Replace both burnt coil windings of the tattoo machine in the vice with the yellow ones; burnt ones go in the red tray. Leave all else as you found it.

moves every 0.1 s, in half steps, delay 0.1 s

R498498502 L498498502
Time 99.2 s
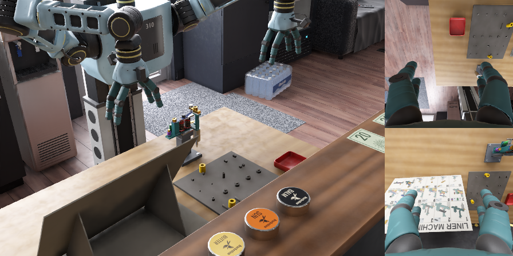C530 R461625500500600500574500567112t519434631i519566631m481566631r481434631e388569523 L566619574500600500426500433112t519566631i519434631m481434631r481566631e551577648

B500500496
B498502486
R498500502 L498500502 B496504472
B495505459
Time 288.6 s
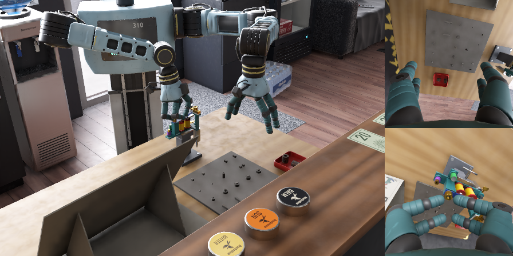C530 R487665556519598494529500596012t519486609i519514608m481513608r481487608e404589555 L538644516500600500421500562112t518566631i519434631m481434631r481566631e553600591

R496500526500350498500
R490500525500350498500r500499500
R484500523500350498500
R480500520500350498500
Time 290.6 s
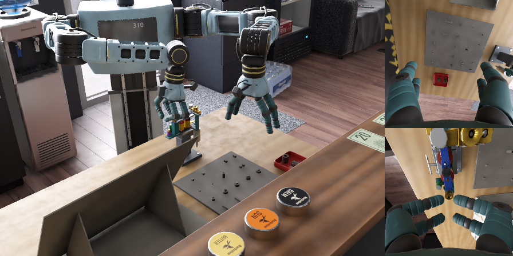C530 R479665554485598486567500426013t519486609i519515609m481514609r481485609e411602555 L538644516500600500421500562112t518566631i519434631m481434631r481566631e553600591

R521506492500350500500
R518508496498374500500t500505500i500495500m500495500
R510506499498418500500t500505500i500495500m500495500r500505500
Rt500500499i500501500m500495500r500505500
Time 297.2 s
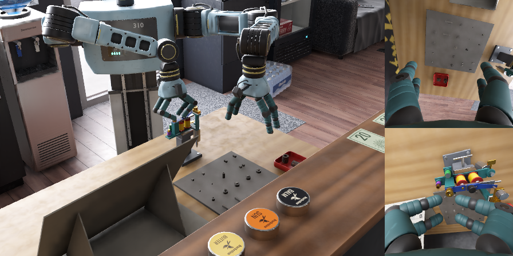C530 R485662553511598482585500553018t519483609i519517609m481518609r481482609e406586557 L538644516500600500421500562112t518566631i519434631m481434631r481566631e553600591

R404414496500484500500
R384414492500488500500t500493500i500507500m500507500r500493500
R371418485500492502500t500482509i500519510m500518510r500482510
R366424474500494502500t500475519i500530522m500530522r500470522
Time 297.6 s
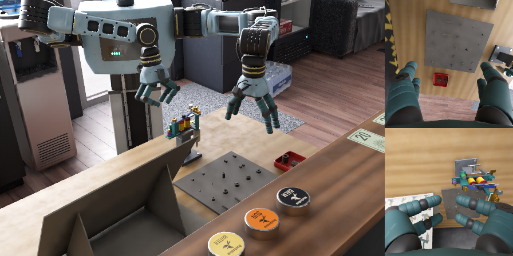C530 R468647552514598483579499561030t519476611i519523611m481523611r481477611e385578556 L538644516500600500421500562112t518566631i519434631m481434631r481566631e553600591

R365434462502494502500t500464520i500538520m500538520r500462520
R366442450502494502500t500469513i500531513m500531513r500469513
R367450438502494502500t500480505i500523504m500522504r500478504
R368456430500494502500t500490501
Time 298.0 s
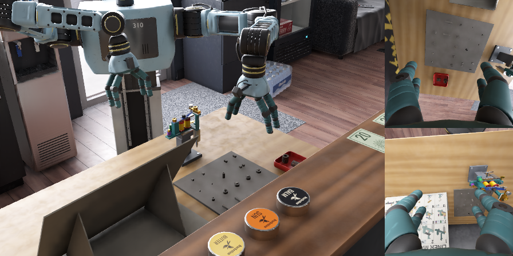C530 R449638545514598484577499564101t519440631i519558631m481558631r481442631e368577558 L538644516500600500421500562112t518566631i519434631m481434631r481566631e553600591

R370460428500494502500
R376464431500494502500
R395470441e433518536
R418478453500496502500
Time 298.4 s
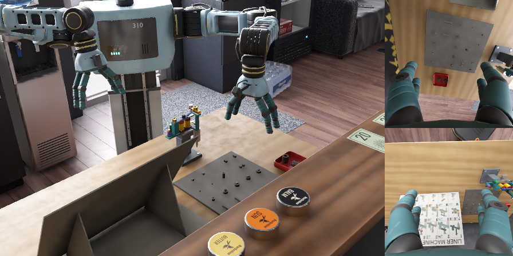C530 R427631533515598485575499567112t519434631i519567631m481566631r481434631e346582566 L538644516500600500421500562112t518566631i519434631m481434631r481566631e553600591

R448486471
hold
hold
R496498500
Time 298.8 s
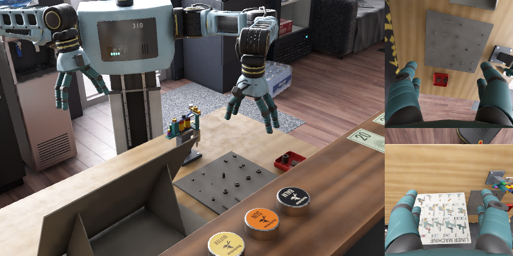C530 R421630529515598485574499568112t519434631i519567631m481566631r481434631e343583568 L538644516500600500421500562112t518566631i519434631m481434631r481566631e553600591

hold
hold
hold
hold
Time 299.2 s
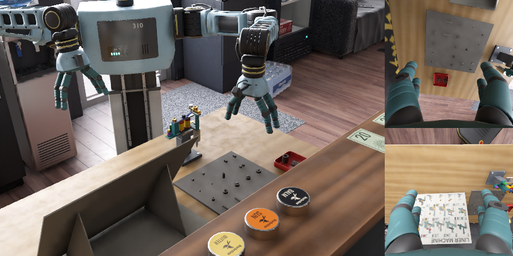C530 R421630529515598485574500567112t519434631i519567631m481566631r481434631e343583568 L538644516500600500421500562112t518566631i519434631m481434631r481566631e553600591

hold
hold
hold
hold
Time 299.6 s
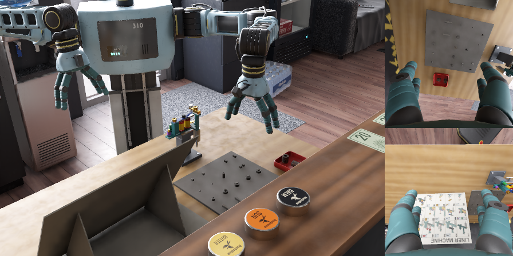C530 R421630529515598485574500567112t519434631i519567631m481566631r481434631e343583568 L538644516500600500421500562112t518566631i519434631m481434631r481566631e553600591

done
